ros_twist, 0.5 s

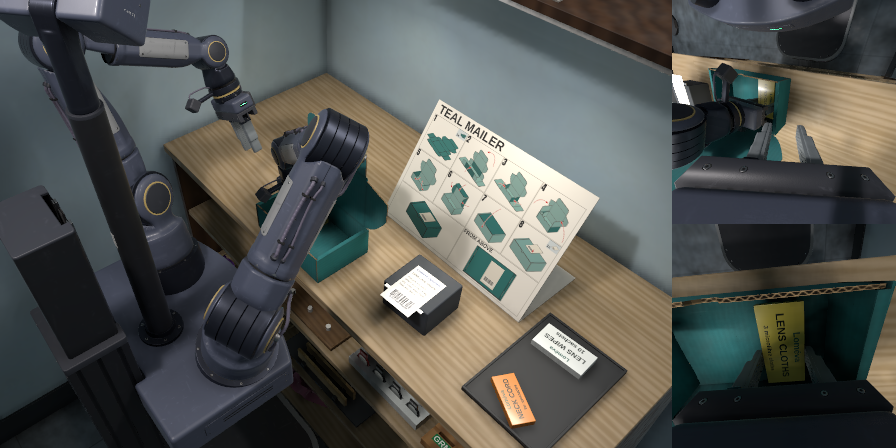R 381 62 21, 11 0 -99, -1 100 0, 57. L 339 198 184, 11 -40 -91, -2 91 -41, 34. Base. Camera -209 -795 1043, 44 55 -71, 78 -63 -1

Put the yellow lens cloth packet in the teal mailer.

right_twist: {linear: {x: 0.001, y: -0.004, z: -0.002}, angular: {x: 0.00, y: 0.00, z: 0.00}}
right_gripper: {position: 0.055}
left_twist: {linear: {x: 0.000, y: 0.000, z: 0.000}, angular: {x: 0.00, y: 0.00, z: 0.00}}
left_gripper: {position: 0.034}
cmd_vel: {linear: {x: 0.000, y: 0.000}, angular: {z: 0.000}}
